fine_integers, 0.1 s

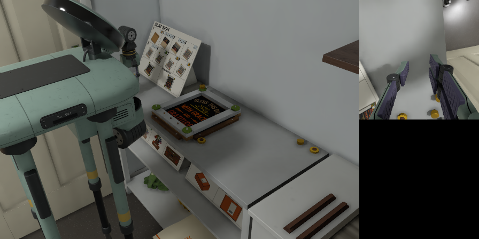R 482 431 77, -2 0 -100, -98 20 1, 37. Base. Camera -186 -972 848, 46 70 -55, 81 -58 -5
48166,43074,7690,19734,-24252,-108,3725,0,0,0

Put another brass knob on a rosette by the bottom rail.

46747,48777,7407,21884,-22501,-132,3726,2,-1,1
